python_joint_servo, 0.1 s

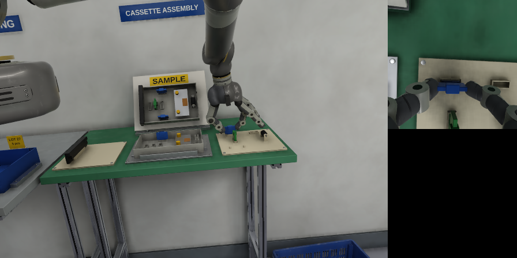R joints 34 81 62 89 105 -54 -73, 730 92 37, 27 14 -95, 78 -61 14, 33, tips 0 -30 175, 30 105 171, 0 27 177, -30 106 171. Torso joints 853. Base. Camera 48 -560 338, 59 75 -31, 76 -64 -8
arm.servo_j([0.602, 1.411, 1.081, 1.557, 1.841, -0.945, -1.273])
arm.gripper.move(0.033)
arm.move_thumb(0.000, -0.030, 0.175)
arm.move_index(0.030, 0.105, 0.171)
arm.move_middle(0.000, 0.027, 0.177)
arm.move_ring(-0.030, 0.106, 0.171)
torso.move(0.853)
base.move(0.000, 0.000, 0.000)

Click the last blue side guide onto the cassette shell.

arm.servo_j([0.608, 1.387, 1.090, 1.574, 1.860, -0.954, -1.269])
arm.gripper.move(0.018)
arm.move_thumb(0.000, 0.002, 0.161)
arm.move_index(0.030, 0.098, 0.175)
arm.move_middle(0.000, -0.019, 0.153)
arm.move_ring(-0.030, 0.103, 0.173)
